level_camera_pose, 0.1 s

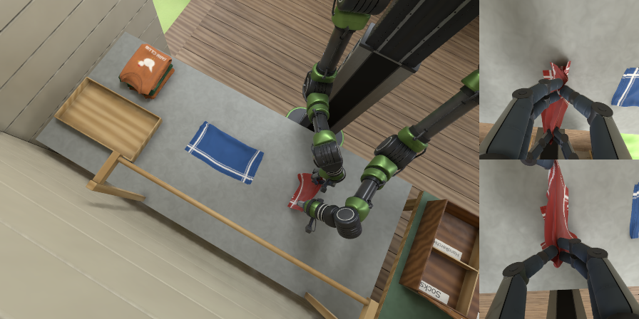R 376 982 157, -6 99 -9, -88 -1 47, 0, tips 0 -11 144, 12 5 146, -12 5 145. L 318 982 47, 4 99 9, -89 0 46, 0, tips 0 9 145, 12 -3 146, -12 -4 147. Base. Camera 1157, 5 97 24, 100 -5 0
R594745289494599491412499547000t500500500i500500500m500500500 L579745262504599509411500546000t500500500i500500500m500500500 B500500500

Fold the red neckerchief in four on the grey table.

R596736289495599490410499543000t500522488i500482490m500485493 L582736260504599509409500542000t500476486i500518490m500521489
